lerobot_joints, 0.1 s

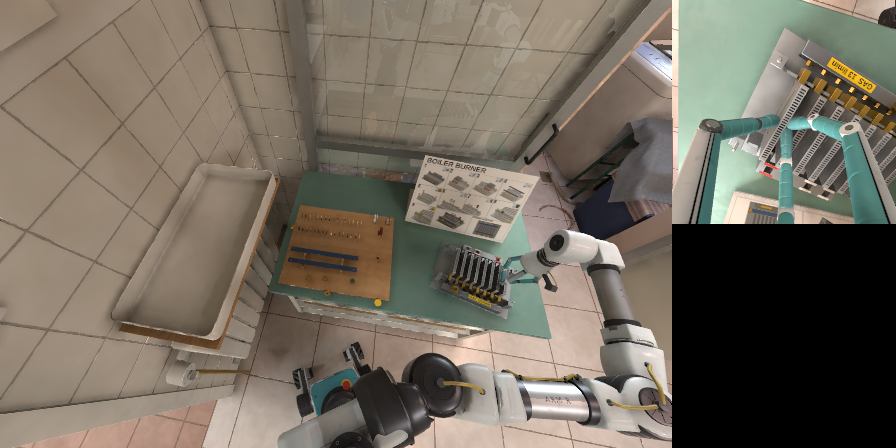R joints 93 121 -89 86 -86 88 102, 199 -722 75, 1 4 -100, 74 68 3, 7, tips 0 -13 199, 6 7 198, -4 6 198. Torso joints 246. Base. Camera 154 -37 993, 47 -18 -86, -36 -93 -1
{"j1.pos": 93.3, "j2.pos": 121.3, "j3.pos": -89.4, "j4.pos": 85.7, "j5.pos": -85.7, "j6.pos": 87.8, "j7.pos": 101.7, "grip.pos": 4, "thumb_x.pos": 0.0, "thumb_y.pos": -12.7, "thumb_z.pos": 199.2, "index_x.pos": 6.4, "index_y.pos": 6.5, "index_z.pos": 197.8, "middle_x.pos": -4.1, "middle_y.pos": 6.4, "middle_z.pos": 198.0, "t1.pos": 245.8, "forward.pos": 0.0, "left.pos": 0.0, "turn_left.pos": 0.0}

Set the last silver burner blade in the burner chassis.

{"j1.pos": 93.3, "j2.pos": 121.3, "j3.pos": -89.5, "j4.pos": 85.7, "j5.pos": -85.7, "j6.pos": 87.7, "j7.pos": 101.7, "grip.pos": 0, "thumb_x.pos": 0.0, "thumb_y.pos": -10.7, "thumb_z.pos": 199.2, "index_x.pos": 6.4, "index_y.pos": 5.5, "index_z.pos": 197.8, "middle_x.pos": -4.1, "middle_y.pos": 5.4, "middle_z.pos": 198.0, "t1.pos": 245.8, "forward.pos": 0.1, "left.pos": -0.2, "turn_left.pos": 0.0}
